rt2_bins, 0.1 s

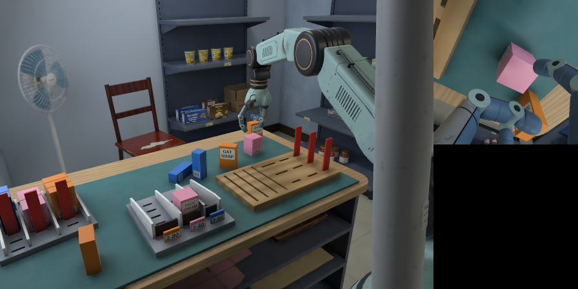R 608 -193 974, 0 0 -100, 100 1 0, 61, tips 0 28 102, 38 22 147, -37 22 147. Base. Camera -195 536 1378, 76 -52 -40, -57 -82 -3

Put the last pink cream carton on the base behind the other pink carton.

0 128 128 126 128 128 128 146 128 128 128 128 128 128 128 128 128 128 128 128
